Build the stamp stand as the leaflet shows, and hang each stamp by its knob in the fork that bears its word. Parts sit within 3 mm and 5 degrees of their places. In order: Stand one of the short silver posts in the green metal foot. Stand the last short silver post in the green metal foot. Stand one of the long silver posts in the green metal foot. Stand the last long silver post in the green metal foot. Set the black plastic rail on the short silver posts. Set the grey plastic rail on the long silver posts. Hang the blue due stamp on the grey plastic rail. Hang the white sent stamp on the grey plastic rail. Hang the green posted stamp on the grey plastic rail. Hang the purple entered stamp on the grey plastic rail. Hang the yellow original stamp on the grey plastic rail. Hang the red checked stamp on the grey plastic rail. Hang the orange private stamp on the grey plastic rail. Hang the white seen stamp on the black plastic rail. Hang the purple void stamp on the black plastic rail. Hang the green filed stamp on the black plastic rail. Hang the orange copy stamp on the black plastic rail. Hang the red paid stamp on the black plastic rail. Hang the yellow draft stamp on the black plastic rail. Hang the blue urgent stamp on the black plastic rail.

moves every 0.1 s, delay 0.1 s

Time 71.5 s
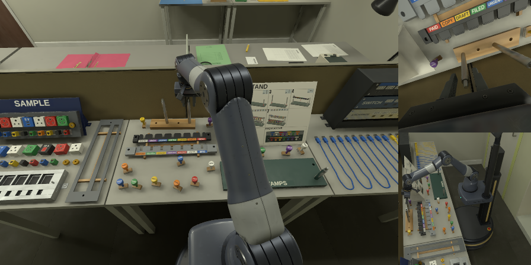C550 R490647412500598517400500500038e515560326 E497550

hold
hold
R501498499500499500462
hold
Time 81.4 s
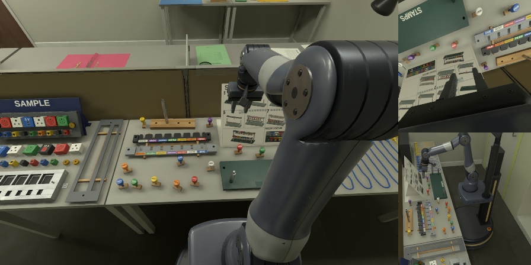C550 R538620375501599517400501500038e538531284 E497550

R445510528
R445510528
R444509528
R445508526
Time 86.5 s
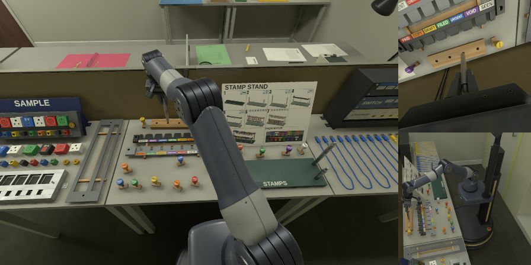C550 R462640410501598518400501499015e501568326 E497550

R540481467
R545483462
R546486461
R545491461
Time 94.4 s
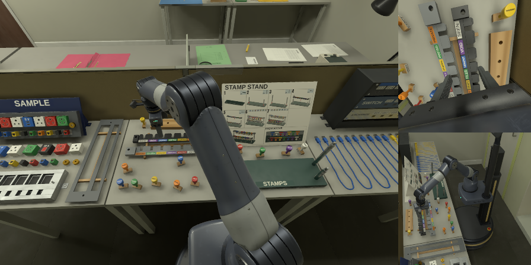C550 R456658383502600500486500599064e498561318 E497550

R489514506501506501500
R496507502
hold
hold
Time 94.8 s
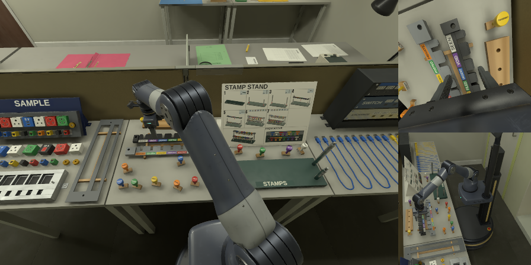C550 R451663385501600501495499600064e494569321 E497550

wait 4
R502498499
hold
hold
hold
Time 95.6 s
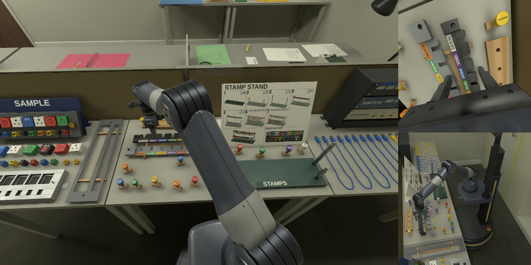C550 R451663385501600501495499600064e494568321 E497550

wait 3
R501510500
R501521500
R501528500
R500529499
R501524499500501501500
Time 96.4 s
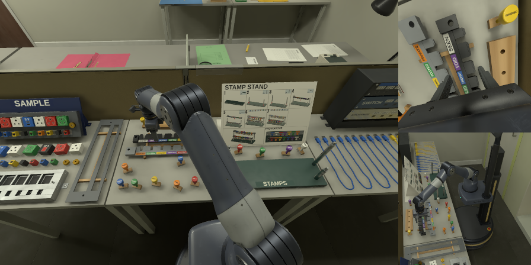C550 R451671386501600501495499600064e493572323 E497550

R501516499
R501507500
hold
hold
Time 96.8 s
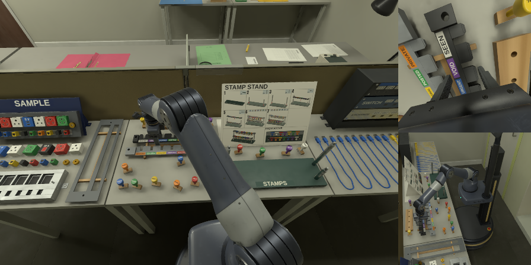C550 R451679386501600501496499600064e492576325 E497550

R501499499500500500460
R501499499500500500460
R500499499500500500460
R500499499500500500460
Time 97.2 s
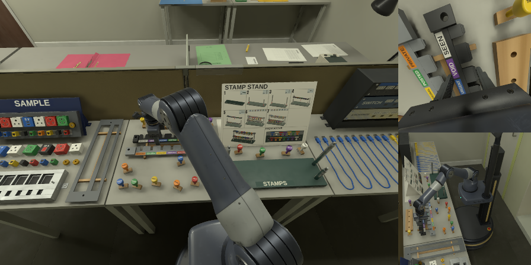C550 R451679386501600501496499600052e492576325 E497550

R501499499500500500490
R501499499500500500490
R501499499500500500490
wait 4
R501487499500499500500
R503475497500497500500
R511468489500490500500
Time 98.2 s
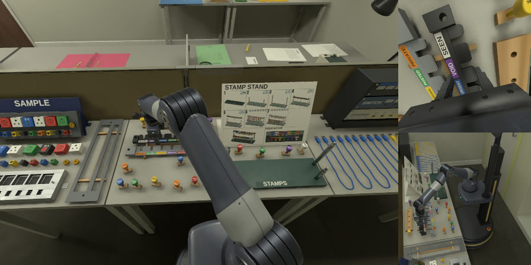C550 R451676385500600501495499600051e493573324 E497550

R520468480500482500500
R527467473500475500500
R532467469500470499500
R535467467500468499500
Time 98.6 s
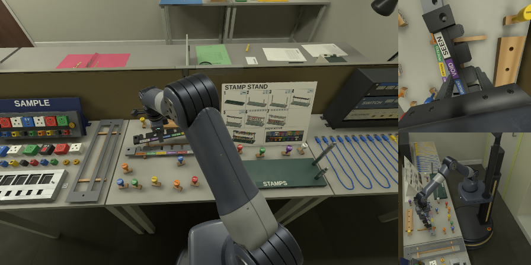C550 R460662376500600501464499593051e501555314 E497550

R537469467499468500500
R538470467499467499500
R539471468500468499500
R540472469500468499500
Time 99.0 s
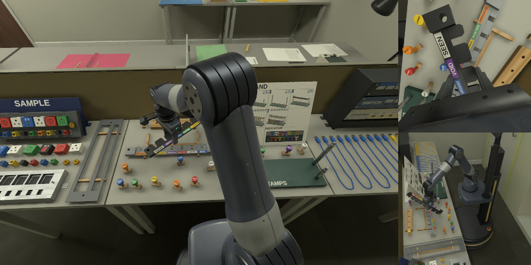C550 R476649362500600501423499564051e514540299 E497550

R542474469499467500500
R543475470499467499500
R543477471500467499500
R545478471500467499500
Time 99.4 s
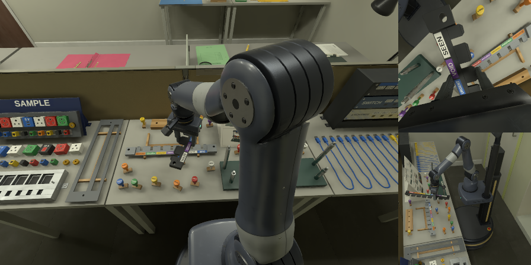C550 R492639350500600500403500525051e523533287 E497550

R546480472500468499500
R546482473500468500500
R548484474499467500500
R549487476500469499500
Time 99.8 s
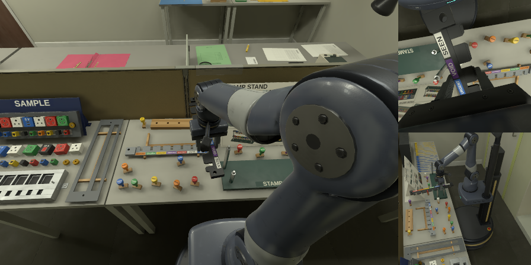C550 R514630336500600500405500469051e536527264 E497550

R551490477500469499500
R553494479500470499500
R554498481500471499500
R554502484500473499500
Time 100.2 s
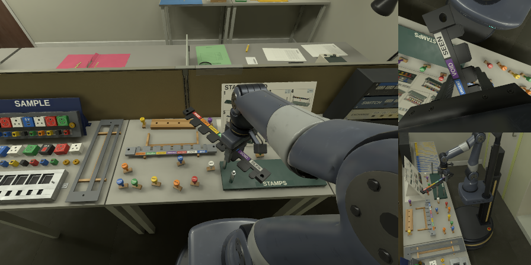C550 R534626327500600500426500433051e538527252 E497550

R554505486500475499500
R555509489500476499500
R556513491500477499500
R555518493500479499500
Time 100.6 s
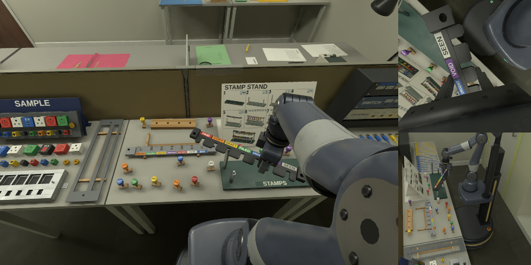C550 R557629320501600500458500409051e535528250 E497550

R554520496500482499500
R554523498500483499500
R551525500500485499500
R548526501500487499500
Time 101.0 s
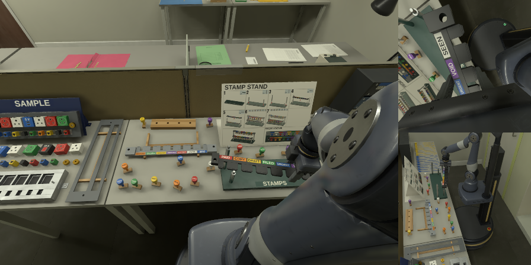C550 R583639316501600500490500401051e543528267 E497550

R542526503500490500500
R529523502500494500500
R514518502500497499500
R505510501
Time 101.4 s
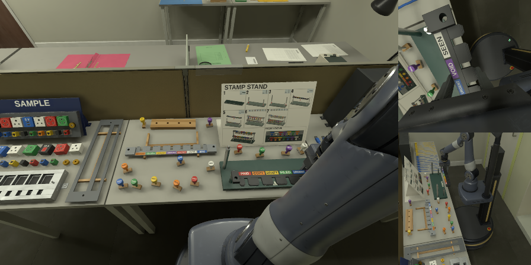C550 R597649316501600500503500400051e553530275 E497550

hold
hold
R500500500500500501500
hold
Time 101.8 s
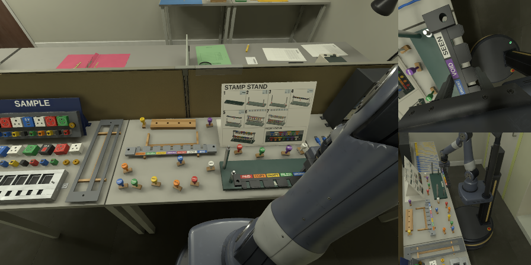C550 R599651317502600500504500400051e555531277 E497550

hold
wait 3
R499500500
hold
hold
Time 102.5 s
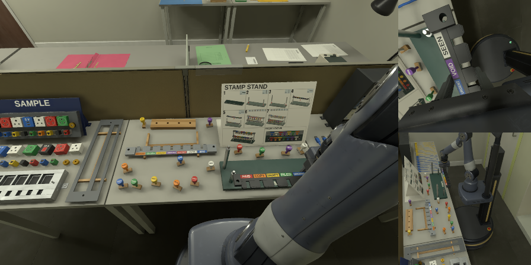C550 R598652317502600500504500400051e556531277 E497550

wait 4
R499501517
R498502533
R498504531
R499505520
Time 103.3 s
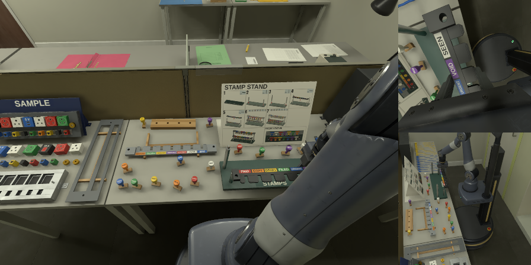C550 R598652324502600500504500400051e557532282 E497550

R499505510
R499504503
R500506499
R500508499
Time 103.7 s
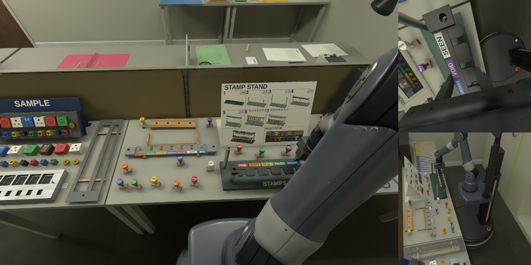C550 R598655330502600500504500400051e559534286 E497550

R500511499
R500512499
R500507499
hold
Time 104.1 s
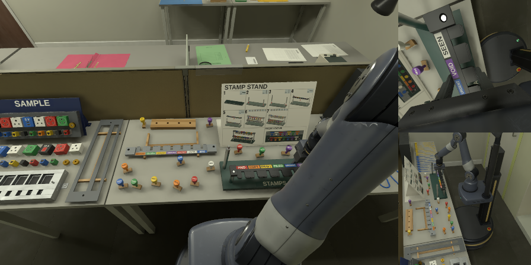C550 R598659330501600500504500400051e562536289 E497550

hold
R500503499500500500513
hold
hold
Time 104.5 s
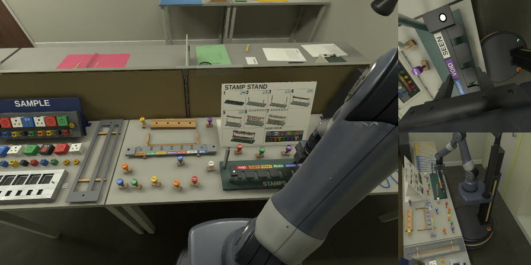C550 R598660329501600500504500400063e562536289 E497550

R499500500500500499500
hold
hold
hold
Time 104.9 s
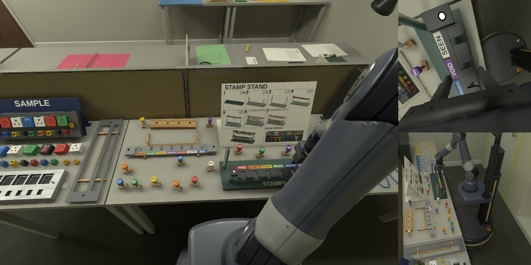C550 R598660330501600500504500400064e562536289 E497550

R498487500
R493475500
R479467501
R466465502
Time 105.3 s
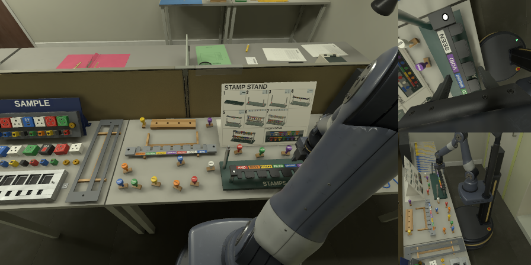C550 R595653330502600500504500400064e559534285 E497550

R457464503
R452464504
R449469505
R447473507
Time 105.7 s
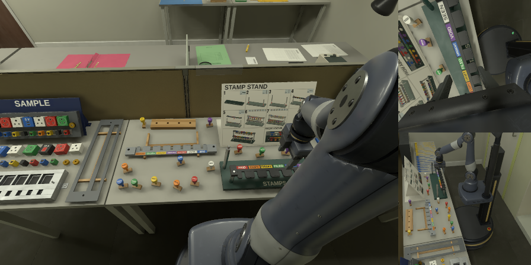C550 R576637332502600500504500400064e545528273 E497550

R445478508
R443484509
R442492512500500502500
R442500514
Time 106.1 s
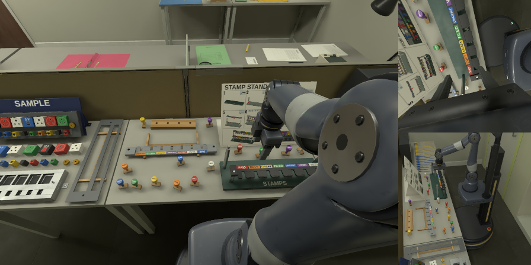C550 R551629336502600500504500400064e538527264 E497550

R443507517
R444513520
R448519523
R449524526
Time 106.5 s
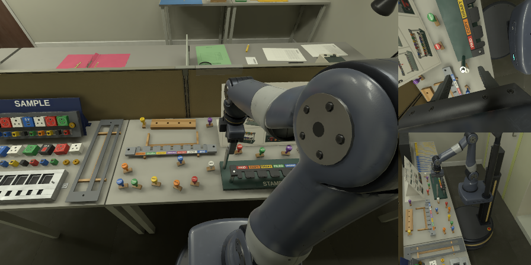C550 R526632344501600500504500400064e536528271 E497550

R451528527
R455530528500499501500
R457533529
R460535529
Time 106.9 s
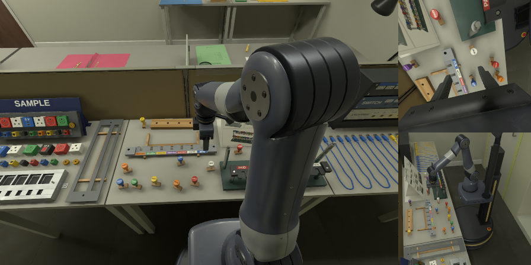C550 R505645356501600500505500400064e528533290 E497550

R464535528
R468534527
R479527518
R490520509
